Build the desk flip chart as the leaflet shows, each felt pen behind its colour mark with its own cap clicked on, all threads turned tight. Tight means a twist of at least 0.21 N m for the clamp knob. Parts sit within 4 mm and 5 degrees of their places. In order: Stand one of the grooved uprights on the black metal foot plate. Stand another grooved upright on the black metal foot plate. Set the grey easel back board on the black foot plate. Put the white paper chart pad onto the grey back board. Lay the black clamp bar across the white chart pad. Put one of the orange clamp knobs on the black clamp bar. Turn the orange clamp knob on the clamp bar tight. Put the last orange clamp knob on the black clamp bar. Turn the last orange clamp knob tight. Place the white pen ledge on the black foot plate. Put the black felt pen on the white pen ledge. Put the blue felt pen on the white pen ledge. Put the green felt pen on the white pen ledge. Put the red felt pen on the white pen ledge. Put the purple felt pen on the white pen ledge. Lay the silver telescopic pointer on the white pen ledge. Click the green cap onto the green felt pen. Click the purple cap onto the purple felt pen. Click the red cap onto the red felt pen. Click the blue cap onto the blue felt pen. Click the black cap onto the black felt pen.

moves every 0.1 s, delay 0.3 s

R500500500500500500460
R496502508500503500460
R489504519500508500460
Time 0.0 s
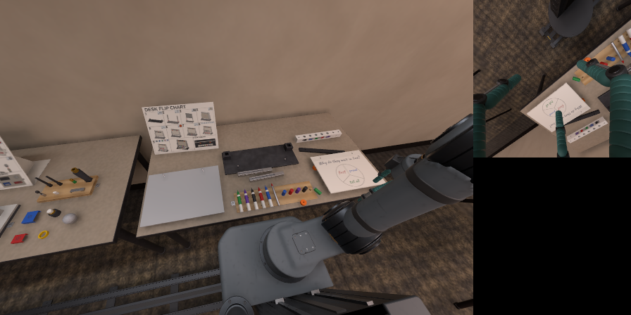C553 R626644306500600500401500484128e580544280

R481506531500512500460
R476508541500516500460
R473510544500518500460
R472510545500518499460
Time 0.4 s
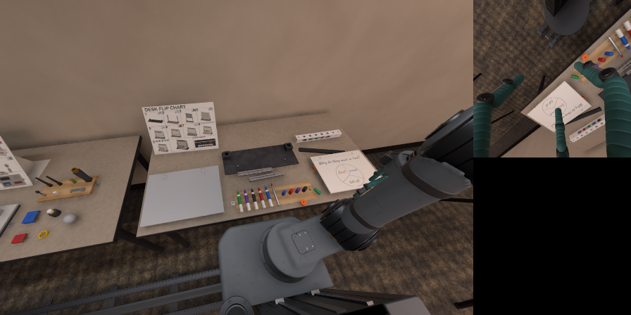C553 R621645314500600500400500495109e578544284

R470510544500518499460
R468509541500518500464
R466509539501518500500
R463510537501519500500
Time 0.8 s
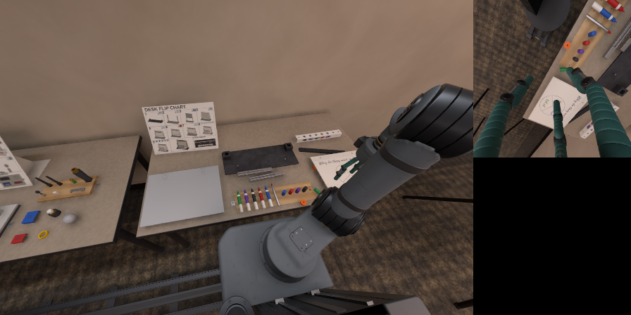C553 R609650334501600499403501522073e574545298

R460510535501519500500
R459509533501518500500
R457510530501518500500
R456510528501518500500
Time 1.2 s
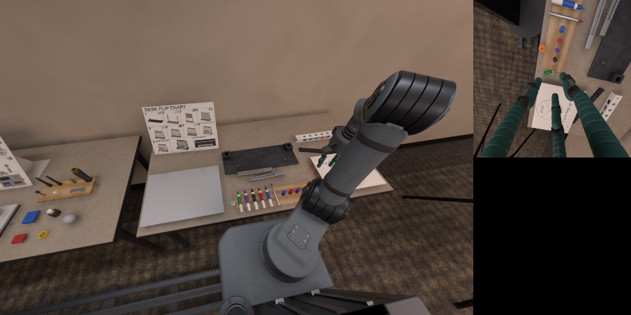C553 R593654350501600499413501549046e568546310

R454510525501518500500
R453509523501518500500
R451509519501518500500
R450509517501518500500
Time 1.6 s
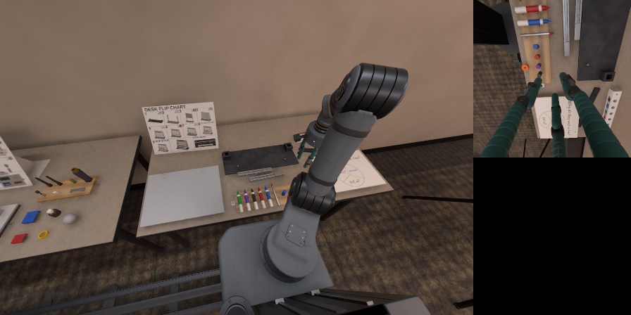C553 R573659363501600499430501571046e558547321

R449510513501518500500
R449510511501518500500
R449509509501518500500
R448509508501517500500
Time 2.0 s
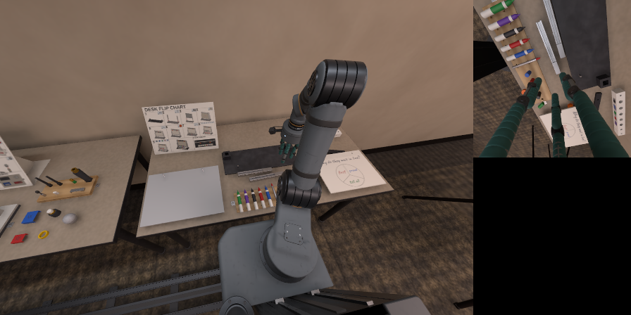C553 R554662370501600499449501586046e548548327

R453509507501515501500
R461507505501513501500
R476504504501509500500
R491502502
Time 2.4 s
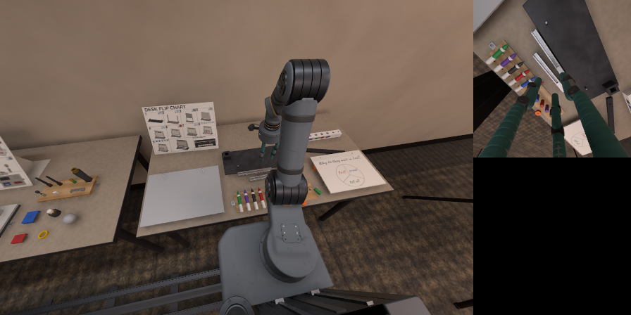C553 R531667374502600500473501596046e534550333

R499500500
R501500500500500501500
hold
R500500500
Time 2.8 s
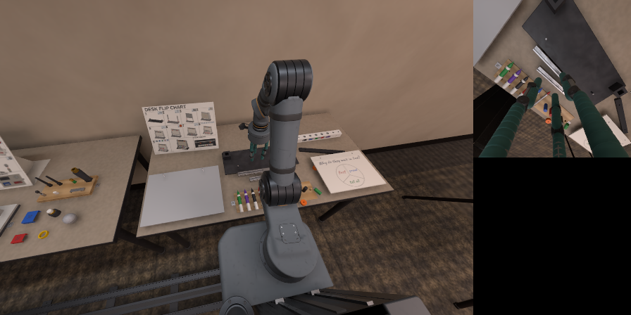C553 R523669376502600500484500599046e526551336

R500502500
R500508500e503508500
R500515500e503516499
R500521500e501521500
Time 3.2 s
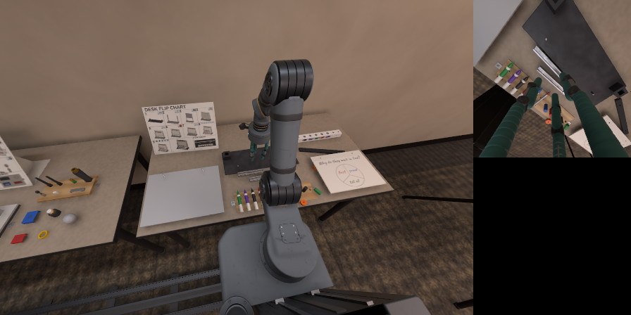C553 R523669376501600500484500599046e526551336

R500526500e500523504
R500524500e500522503
R500521500e500520501
R500519500e500519500
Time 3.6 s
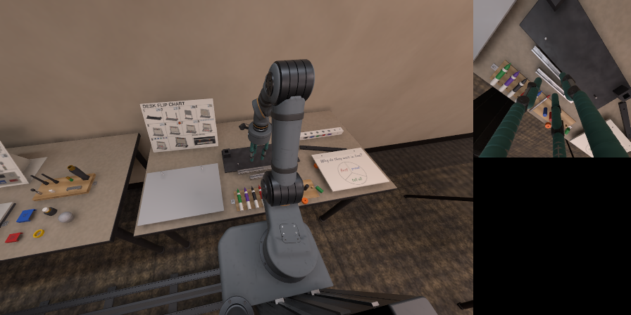C553 R523670375501600500484500599046e527552337

R500519499e500519499
R500518500e500519498
R500519500e500520499
R500519500e500520500
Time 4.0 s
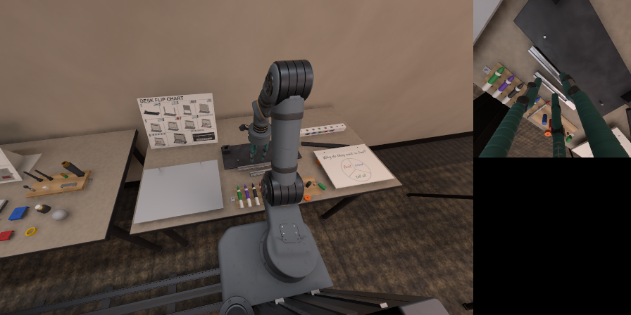C553 R523670375501600500484500599046e527552337

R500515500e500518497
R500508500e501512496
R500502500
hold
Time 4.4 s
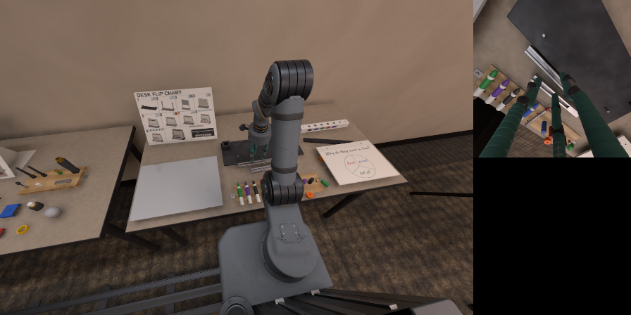C553 R523669375501600500484500599046e527551336

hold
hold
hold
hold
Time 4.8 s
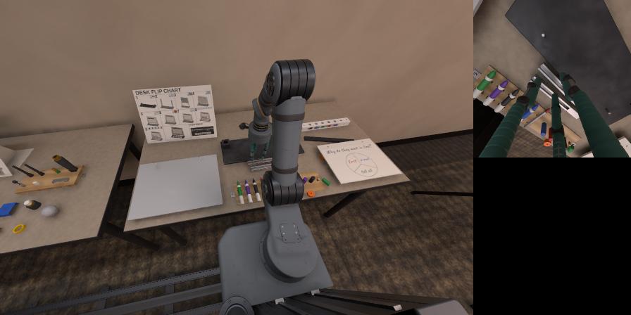C553 R523668375501600500484500599046e527551336

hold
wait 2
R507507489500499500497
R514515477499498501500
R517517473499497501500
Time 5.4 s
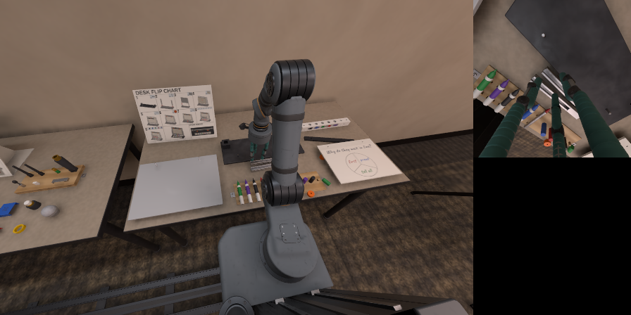C553 R523668375501600500484500599046e527551336

R516515476499497501500
R509509485
hold
hold
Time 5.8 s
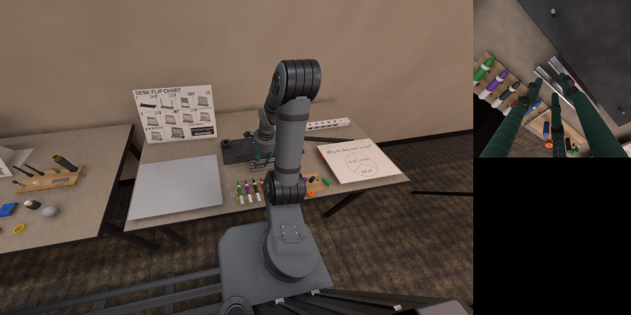C553 R528675366500600499480501598043e530551335

hold
hold
hold
hold
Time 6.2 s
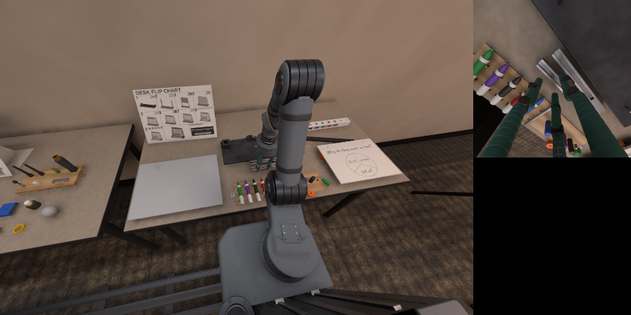C553 R530676364500600499480501598043e532551335

R486501497
R472501495
R469501495
R474501495
R484502497
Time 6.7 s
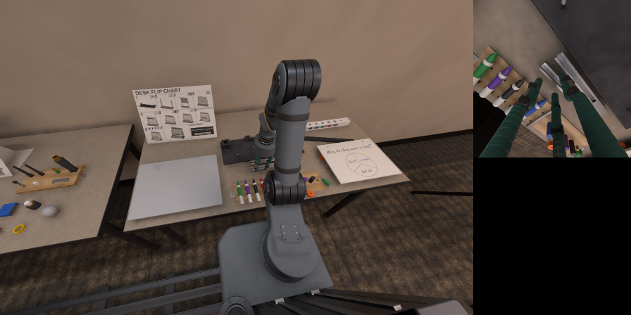C553 R524676363500600499480501598043e527551335

R492505499
R498510500
R501514499
R502512500
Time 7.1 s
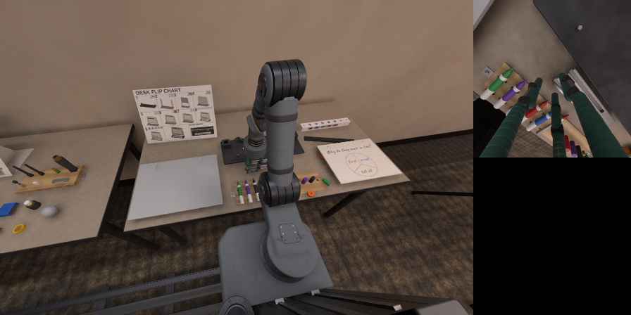C553 R516677362500600499480501598043e522551335

R504508501
R511504502
R517502503
R519501503
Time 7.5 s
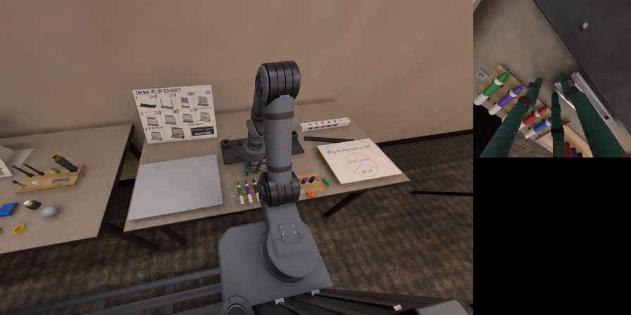C553 R517682361500600499480501598043e522554340

R519501504
R520500504
R519500504
R512500502
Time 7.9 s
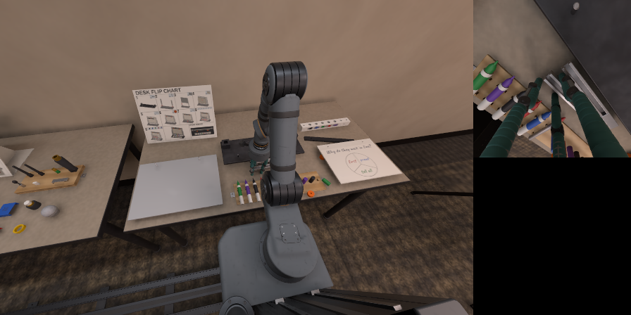C553 R525683363500600499480501598043e528555342

hold
hold
R499500500500500499460
R500500500500500500460
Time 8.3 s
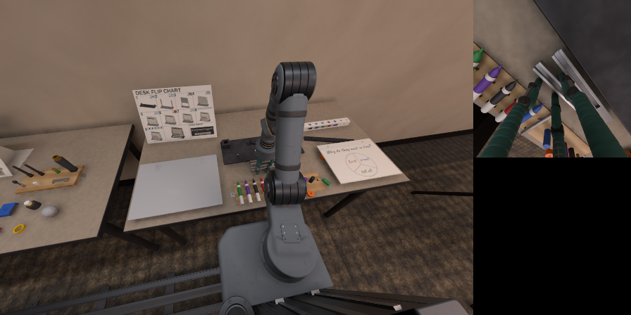C553 R530683364499600499480501598043e531555342

R500500500500500500460
R500500500500500500464
R500500500
hold
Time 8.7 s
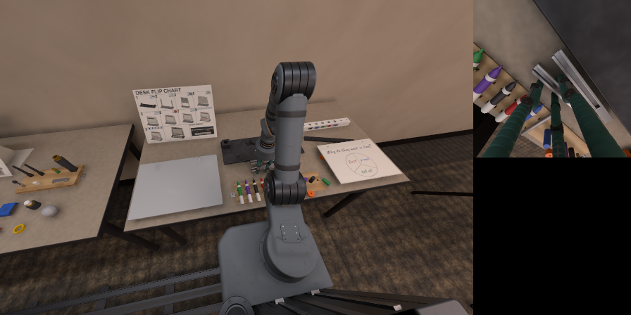C553 R530683364500600499479501598035e531555342

hold
hold
hold
hold
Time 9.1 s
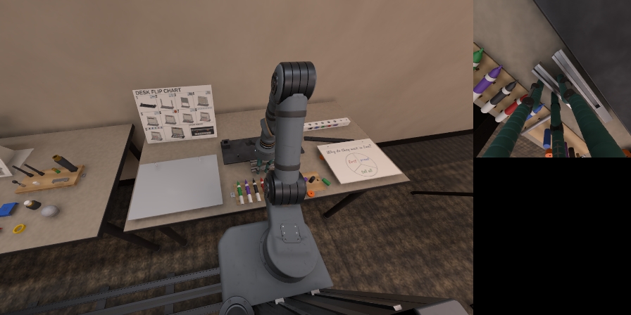C553 R530683364500600499480501598034e531555342

hold
R500484500
R500468500
R497460503500500503500
R493460507499500507500
R487465511497500512500
R482471514496500516500
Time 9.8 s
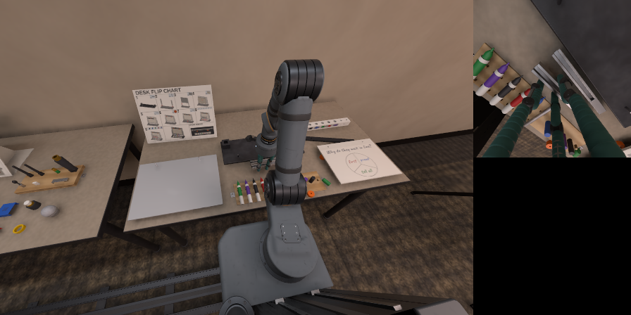C553 R529672365498600499480500598033e533549332

R480473516496501518500
R480473517497501519500
R479472518497501519500
R479473517497501519500
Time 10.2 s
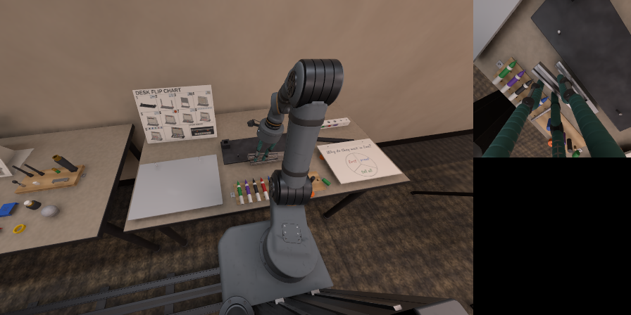C553 R522658370477597494480501598033e539548329

R480475517497501519500
R480477517497501519500
R481480517497501518500
R480482517497501518500
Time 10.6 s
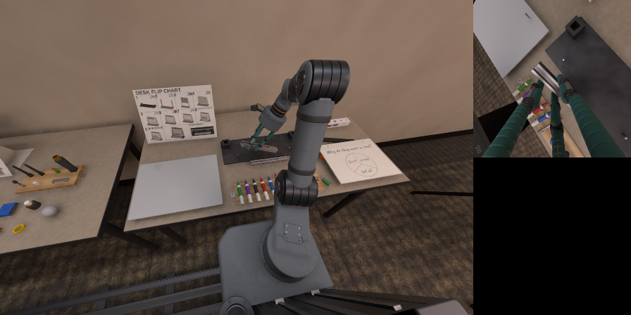C553 R513646377450586490481500598033e546551335

R480484516497501519500
R481486516497501519500
R482489517497501518500
R481491516496501518500
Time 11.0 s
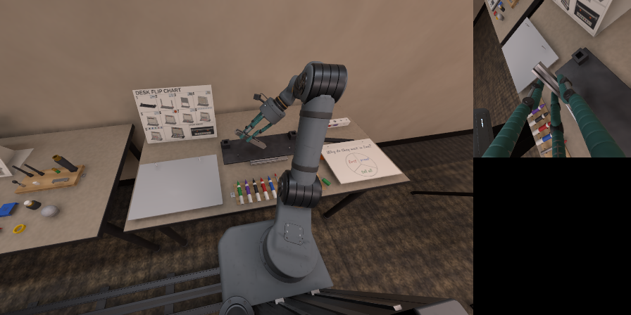C553 R506639384431571487481500598033e550556342

R480493516496501518500
R481495516497502518500
R482497516497502518500
R482498516497501518500
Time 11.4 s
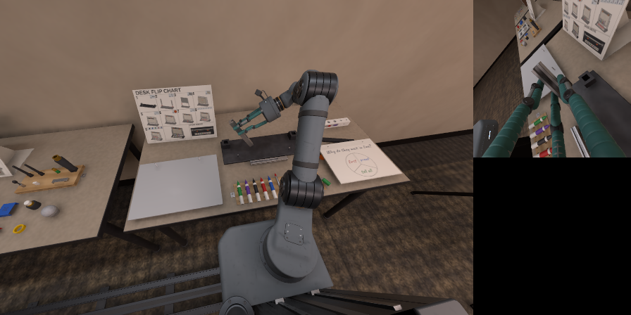C553 R497634391414548483481501598033e553565353

R482498517497501518500
R482498516496501517500
R485498513497502515500
R489498510498502512500
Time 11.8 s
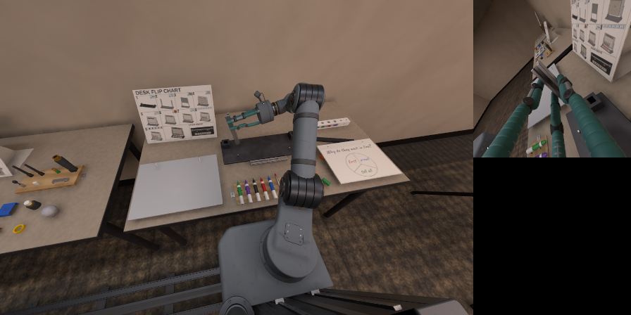C553 R488633399403518483482500598033e554584366

R494498506498501507500
hold
hold
hold
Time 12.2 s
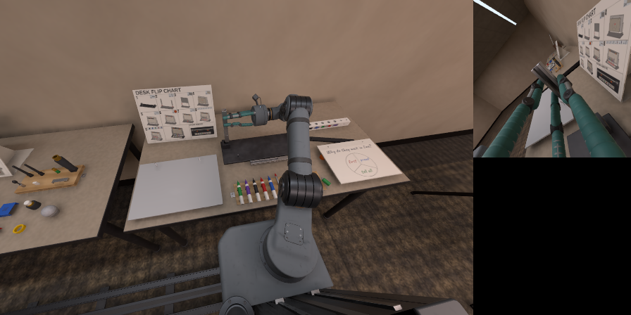C553 R483632404401500483483501599033e552595371

hold
hold
hold
R499503499501499500500
R498506499502497500500
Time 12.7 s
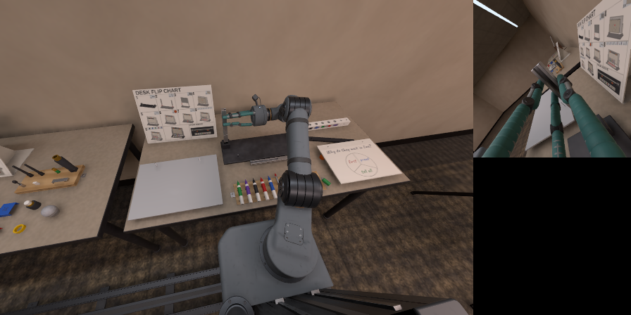C553 R483632404401500484484501599033e552595370

hold
hold
hold
hold
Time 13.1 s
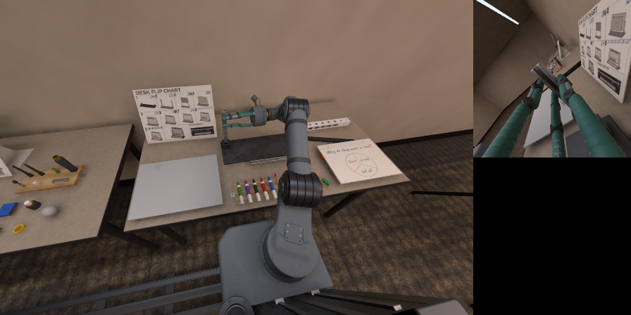C553 R483634404402500481481500598033e551598371

hold
R500501500
R500502500
R500504500
R500505500
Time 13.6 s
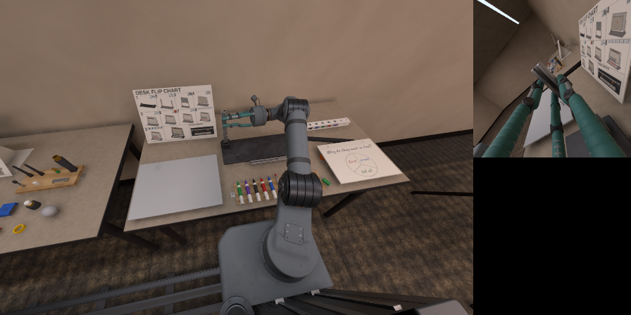C553 R483634404402500481481499598033e551597371

R500505500
R500504500
R500502500
hold
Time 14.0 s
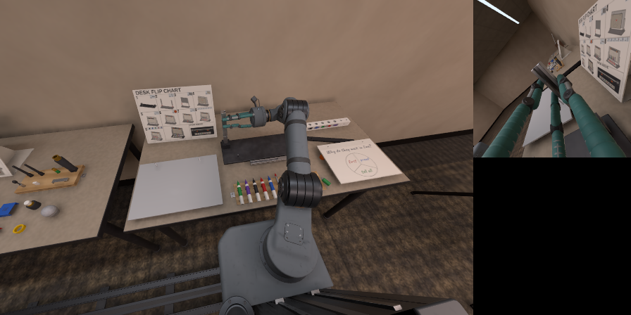C553 R483636404402500481481500598033e551599372

hold
R500510500
R500520500
R500519500
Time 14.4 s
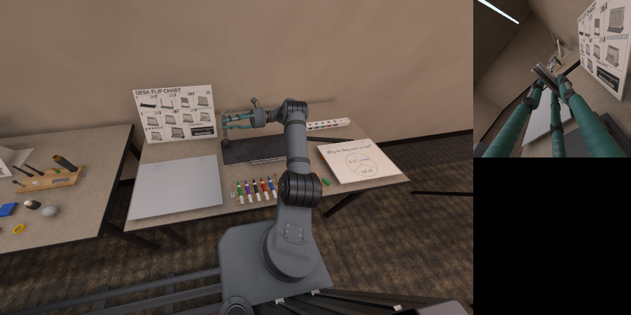C553 R483637404402500481481500598033e551600372

R500511500
R499505499
hold
hold
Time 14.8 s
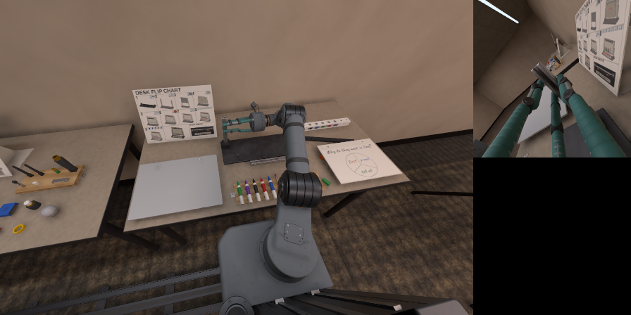C553 R483643404402500481481500598033e551605373

R500501500
R500501500500500500518
hold
hold
hold
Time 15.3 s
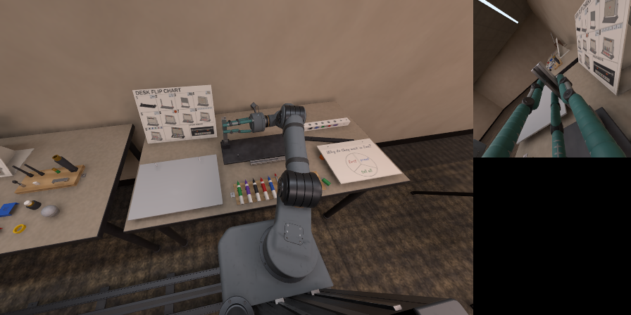C553 R483644404402500481481500598034e551606373

hold
hold
hold
hold
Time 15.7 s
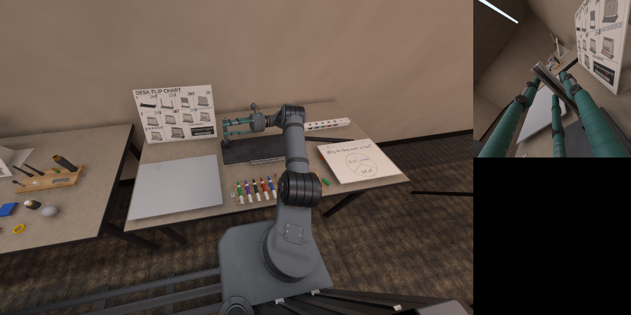C553 R483644404402500481481500598052e551606373

R506500500500506501500
R513500500500512501500
R521499497500516500500
R524500494500517499494
R524502492500515497500
R523504491500511493500
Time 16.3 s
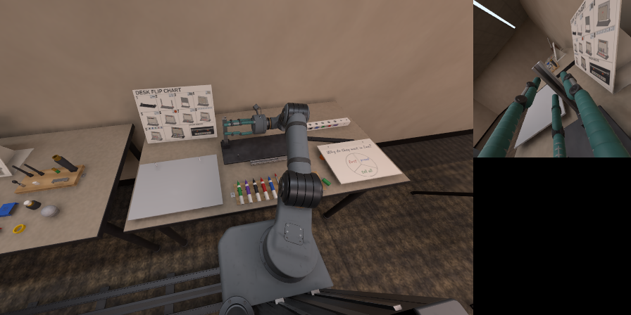C553 R487644404400499494494499600052e557598370

R521507491500504488500
R518509490500498483500
R517511489500496481500
R517511489500496481500
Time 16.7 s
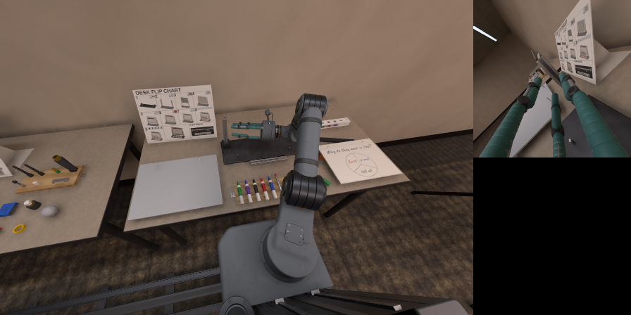C553 R497645400401507515515498599046e565586364

R517511489499496481500
R517511490499496481500
R517511490500497481500
R517510490500497481500
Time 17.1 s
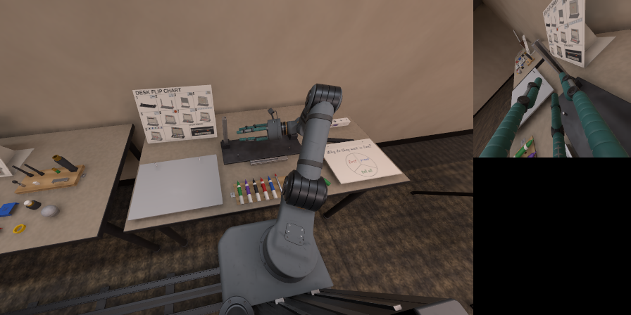C553 R504650396405530512511495599046e566577359

R517510490500496481500
R518510490500496481500
R518510490500497481500
R518510489500497481500
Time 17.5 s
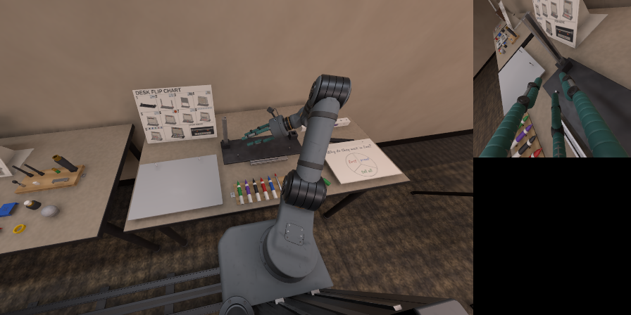C553 R512654391417556507504494600046e562567352

R518510489500496481500
R518510490499496481500
R518510490499497481500
R518509489500497481500
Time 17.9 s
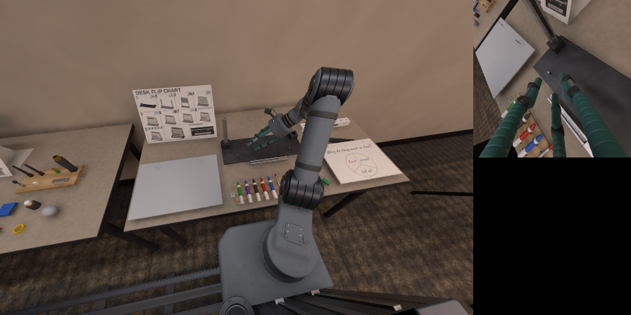C553 R521659386439579503497493600046e555558344

R518509489500497481500
R518509489499496481500
R518510490499496481500
R518509490500497481500
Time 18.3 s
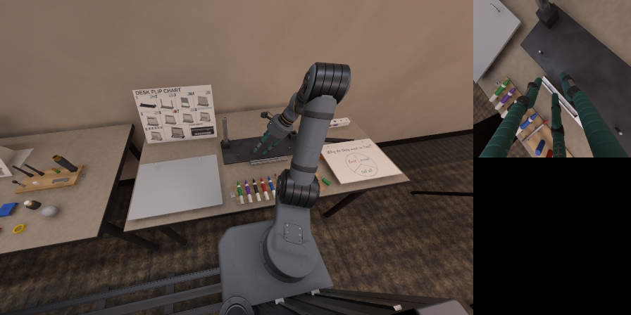C553 R529664382464593501491495599046e548553339

R515507490500497483500
R512506493499498487500
R507504496499499492500
hold
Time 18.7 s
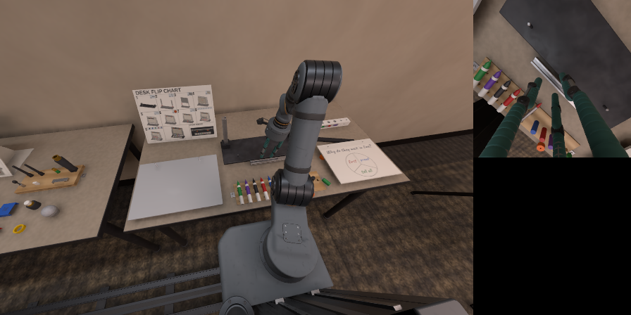C553 R536667378487599500486498599046e542552337

hold
hold
hold
hold
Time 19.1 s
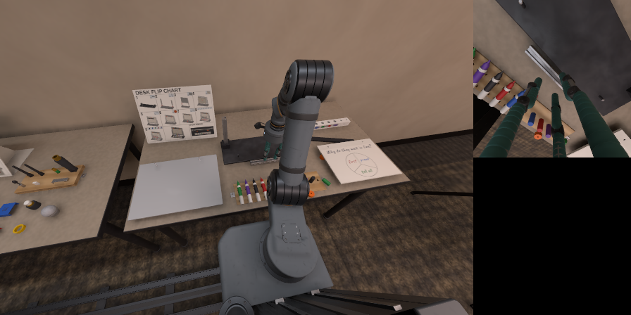C553 R540669376500600500484500599046e537551336

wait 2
R500511500
R500522500
R500525501
R500522500
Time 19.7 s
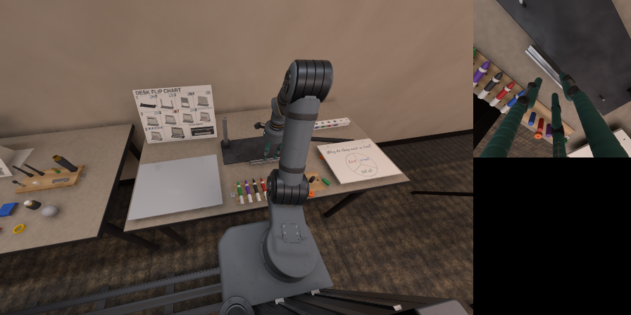C553 R539669376500600500484500599046e537552338

R500513500
R500505501
hold
hold
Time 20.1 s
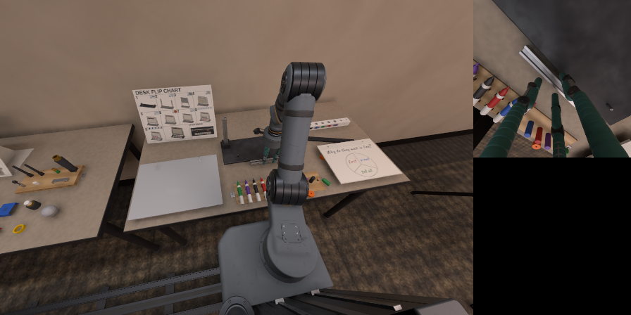C553 R539679376500600499484501599046e538556345

hold
R500501500500500500460
R500501500500500500460
R500500500500500500460
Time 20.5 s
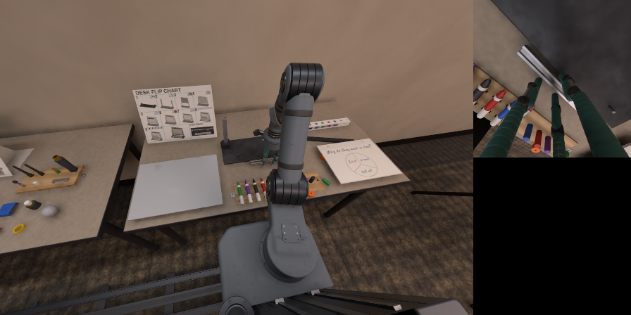C553 R539680376500600499484501599045e538557345

R500500499499500500460
hold
hold
hold
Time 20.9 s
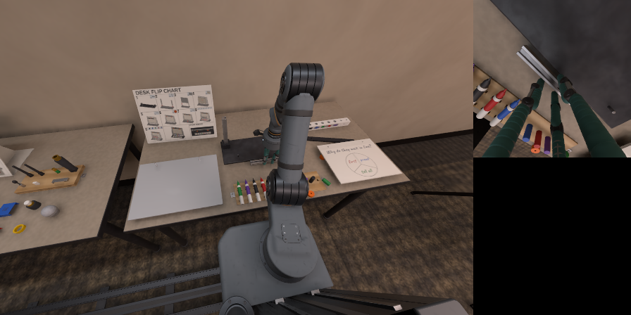C553 R539680376500600500484500599034e538556345

hold
R500483500
R500467500500499500500e503485476
R502462502499496499500
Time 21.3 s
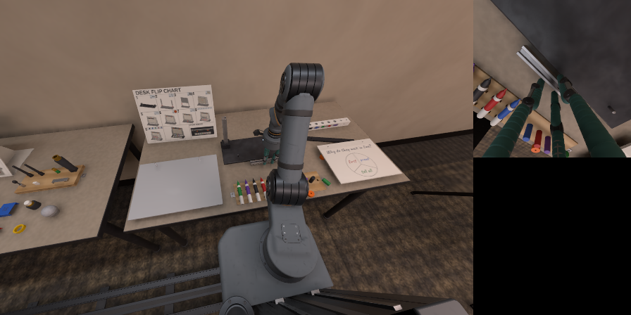C553 R539680376500600499484501599033e538557345

R504466504496492498500
R505476507494487497500
R506485508493484496500
R507489508493483495500
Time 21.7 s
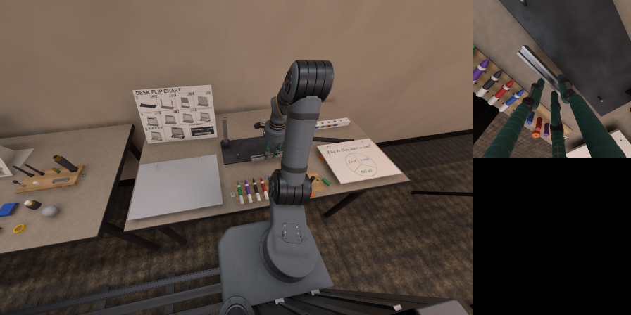C553 R540665377501600497478503597033e538551336

R507490508493483495500
R507490508493483496500
R508490508494483496500
R508490508494483495500
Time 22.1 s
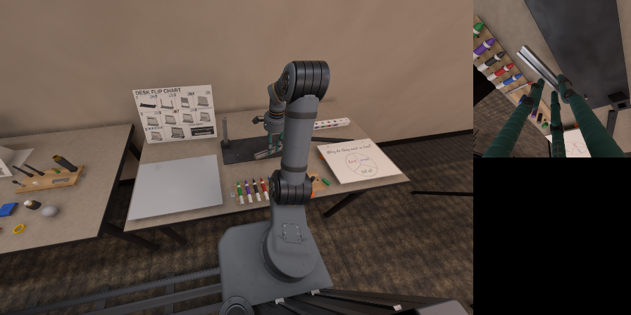C553 R543659380510599487455516588033e537554341

R507489507493483495500
R507489508493483495500
R507490509493483496500
R507491508492483496500
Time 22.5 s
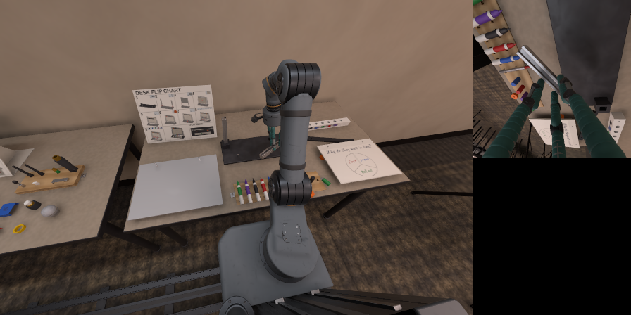C553 R546655383519596482437526573033e535556344

R507491508492483495500
R507491509492484495500
R508491509492484495500
R508491508491484495500
